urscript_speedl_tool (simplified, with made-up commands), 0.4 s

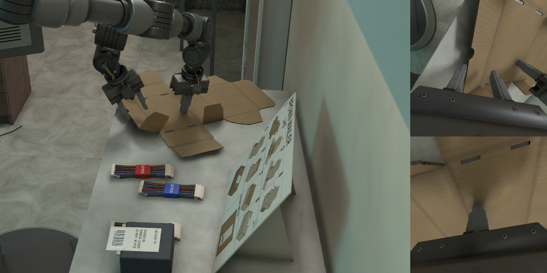R -40 994 1701, -18 98 6, -90 -14 -42, 0. L -184 956 1622, 35 92 15, 84 -38 39, 49. Base. Camera 1010, 2 54 84, 100 -3 0

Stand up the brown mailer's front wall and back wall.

right: speedl(in_tool([0.000, 0.000, 0.000, 0.00, 0.00, 0.00]), a=5)
right: rq_move(254)
left: speedl(in_tool([0.006, 0.077, 0.005, 0.45, -0.43, -0.04]), a=5)
left: rq_move(200)
set_base([0.000, 0.000, 0.000])
